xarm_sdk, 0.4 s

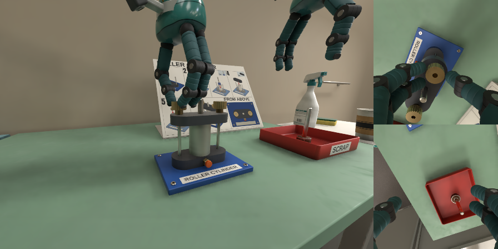R 495 -228 210, 1 1 -100, 100 7 1, 90, tips 0 -54 145, 12 53 147, -12 53 146. L 427 21 134, 0 0 -100, 70 72 0, 25, tips 0 21 146, 12 -20 146, -12 -21 147. Base. Head 1 13. Camera 192 2 140, 97 2 -22, 2 -100 0
right.set_servo_cartesian([495.2, -228.0, 210.0, 179.4, -0.3, 93.9])
right.set_gripper_position(606)
right.move_thumb(0.0, -54.0, 145.5)
right.move_index(11.5, 53.1, 146.6)
right.move_middle(-11.5, 52.9, 146.4)
left.set_servo_cartesian([426.8, 20.7, 134.1, 179.9, -0.2, 135.7])
left.set_gripper_position(168)
left.move_thumb(0.0, 21.5, 145.5)
left.move_index(11.5, -20.5, 146.2)
left.move_middle(-11.5, -20.5, 146.7)
base.move(0.0, 0.0, 0.0)
head.move(1.4, 12.8)

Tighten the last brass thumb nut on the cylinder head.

right.set_servo_cartesian([495.5, -227.7, 210.1, 179.4, -0.3, 93.9])
right.set_gripper_position(608)
right.move_thumb(0.0, -54.8, 145.1)
right.move_index(11.5, 52.5, 146.2)
right.move_middle(-11.5, 52.5, 146.5)
left.set_servo_cartesian([426.8, 20.9, 130.6, 179.8, -0.3, 153.1])
left.set_gripper_position(170)
left.move_thumb(0.0, 21.8, 145.6)
left.move_index(11.5, -20.6, 146.1)
left.move_middle(-11.5, -20.0, 146.8)
